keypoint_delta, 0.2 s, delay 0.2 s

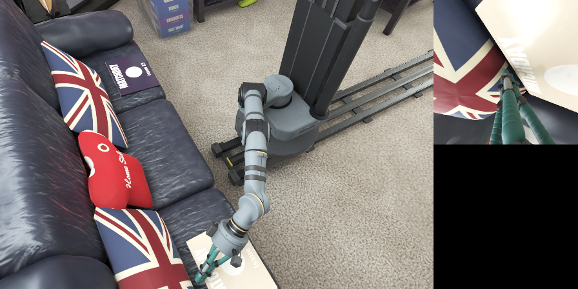R -43 980 137, -54 62 -57, 45 79 43, 2. Base. Camera 1443, 1 84 54, 100 -1 0

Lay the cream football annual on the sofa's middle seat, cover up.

R501514500502504502498497498 B500500500
